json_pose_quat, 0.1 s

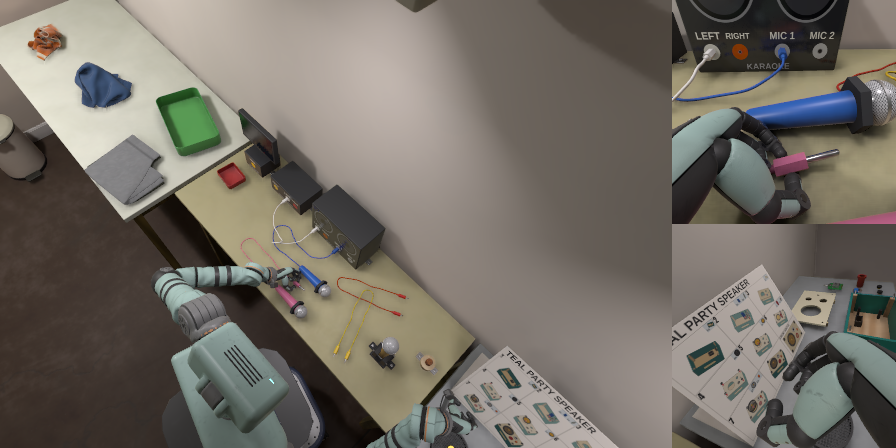R 534 -295 292, 66 30 -69, 26 -95 -17, 13, tips 14 21 90, 14 58 92, 5 36 63. L 342 337 -1, 28 -63 -73, -87 -49 9, 9, tips 15 -23 90, 16 -51 90, 6 -37 55. Base. Camera 136 -146 1464, 28 39 -88, 86 -50 6
{"right": {"position": [0.534, -0.295, 0.292], "rotation": [0.129, -0.914, -0.088, -0.374], "gripper": 0.013, "thumb": [0.014, 0.021, 0.090], "index": [0.014, 0.058, 0.092], "middle": [0.005, 0.036, 0.063]}, "left": {"position": [0.342, 0.337, -0.001], "rotation": [0.220, 0.812, -0.453, 0.297], "gripper": 0.009, "thumb": [0.015, -0.023, 0.090], "index": [0.016, -0.051, 0.090], "middle": [0.006, -0.037, 0.055]}, "base": [0.000, 0.000, 0.000]}

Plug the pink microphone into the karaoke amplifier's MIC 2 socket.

{"right": {"position": [0.534, -0.295, 0.293], "gripper": 0.014, "thumb": [0.013, 0.021, 0.090], "middle": [0.005, 0.036, 0.062]}, "left": {"rotation": [0.220, 0.811, -0.452, 0.297], "gripper": 0.007, "thumb": [0.015, -0.026, 0.090], "index": [0.015, -0.051, 0.092], "middle": [0.006, -0.037, 0.063]}}
